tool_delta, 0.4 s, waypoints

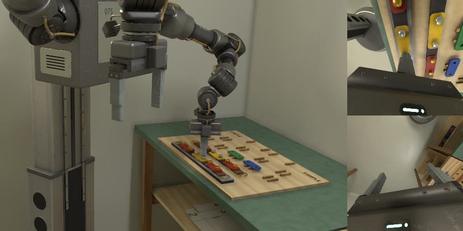R -55 203 785, 0 100 0, 52 0 85, 110. L 137 567 1565, 0 100 0, 100 0 7, 0. Base. Camera 627, 1 27 96, 100 -5 0

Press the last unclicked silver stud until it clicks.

R502500500500500500500 L500499515500500500501 B500500500
